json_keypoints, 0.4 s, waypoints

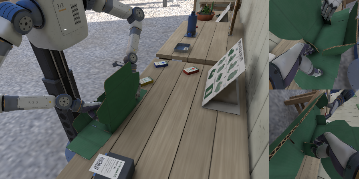R 352 -186 55, 68 -13 -72, 18 98 0, 0, tips 21 48 120, 23 60 126, 5 56 124, -12 52 122, -28 55 109. L 355 95 22, -6 -20 -98, -63 76 -11, 80, tips 17 1 124, 21 -94 126, 4 -94 125, -12 -95 122, -28 -95 107. Base. Camera 793 -681 688, -38 72 -58, 91 41 -7
{"right": {"points": [270.7, -170.5, 141.2, 350.6, -195.9, 54.7, 354.3, -176.2, 54.7], "thumb": [20.8, 48.1, 120.0], "index": [23.4, 59.5, 125.6], "middle": [4.9, 55.9, 124.3], "ring": [-12.1, 52.1, 121.6], "little": [-27.7, 55.2, 109.0]}, "left": {"points": [362.8, 118.7, 139.5, 323.5, 132.8, 16.4, 386.7, 56.6, 27.9], "thumb": [17.5, 1.0, 124.3], "index": [20.6, -93.6, 125.7], "middle": [3.7, -94.0, 124.9], "ring": [-12.5, -95.0, 121.8], "little": [-27.6, -94.6, 107.2]}, "base": [0.0, 0.0, 0.000]}

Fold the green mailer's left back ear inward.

{"right": {"points": [259.5, -175.2, 121.9, 345.9, -201.1, 42.1, 349.7, -181.4, 42.4], "thumb": [20.7, 73.2, 104.9], "index": [19.6, 36.8, 115.4], "middle": [4.9, 47.9, 120.5], "ring": [-11.7, 48.8, 120.2]}, "left": {"points": [359.8, 115.5, 136.0, 324.8, 133.7, 12.1, 374.8, 47.8, 26.0], "thumb": [12.5, 1.8, 124.3], "index": [21.7, -94.2, 124.8], "middle": [3.8, -94.2, 124.9], "ring": [-12.4, -95.2, 121.8], "little": [-27.7, -95.6, 107.1]}}
